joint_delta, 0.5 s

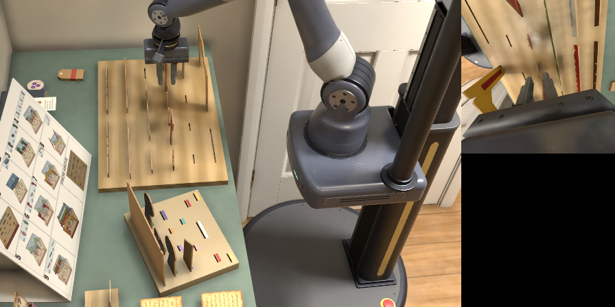R joints 27 39 86 0 55 63, 474 -210 114, 0 0 -100, 100 0 0, 22. Torso joints 498. Base. Camera 561 1105 1283, -14 -66 -74, -99 14 6

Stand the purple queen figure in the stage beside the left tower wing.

R500514503500483499500 B500500500
